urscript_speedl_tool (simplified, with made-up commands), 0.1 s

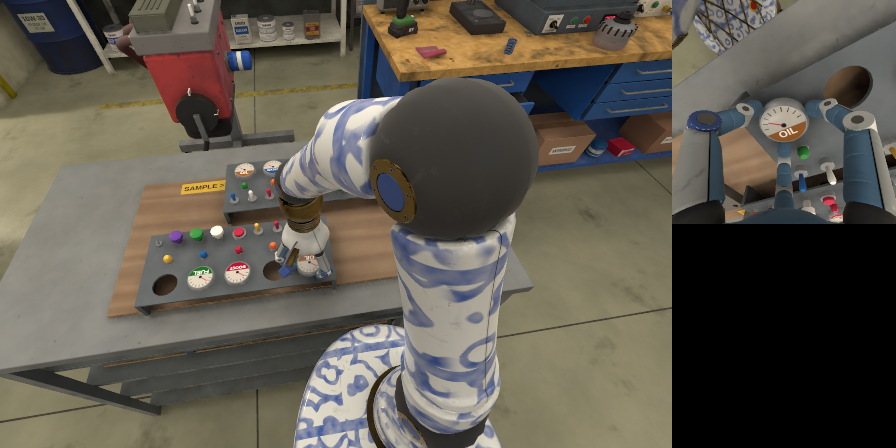R -58 606 352, 0 100 0, -66 0 75, 55, tips 0 -36 146, 31 18 146, -31 18 146. Base. Camera 1542, 0 80 60, 100 0 0

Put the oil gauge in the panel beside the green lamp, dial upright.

speedl(in_tool([0.000, 0.000, 0.000, 0.00, 0.00, 0.00]), a=5)
rq_move(149)
set_thumb([0.000, 0.000, 0.000])
set_index([0.000, 0.000, 0.000])
set_middle([0.000, 0.000, 0.000])
set_base([0.000, 0.000, 0.00])
